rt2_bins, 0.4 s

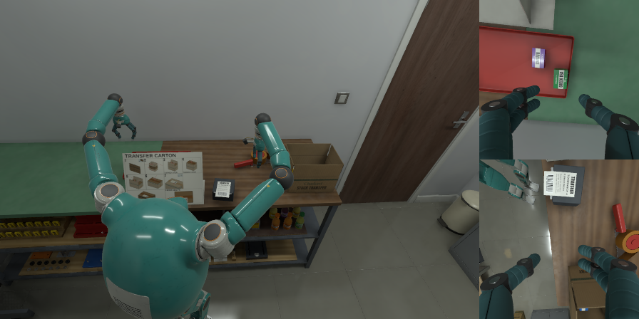R 536 -218 301, -1 1 -100, 91 41 0, 58, tips 0 -38 146, 12 37 147, -12 37 147. L 498 589 237, 0 0 -100, -47 88 0, 59, tips 0 39 146, 12 -37 147, -12 -37 147. Base. Camera -398 -451 1135, 71 25 -66, 36 -93 4

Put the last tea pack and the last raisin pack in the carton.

0 128 128 128 128 128 128 137 128 128 128 128 128 128 128 128 128 128 128 128 128 128 128 134 128 128 128 128 128 128 128 128 128 125 138 127
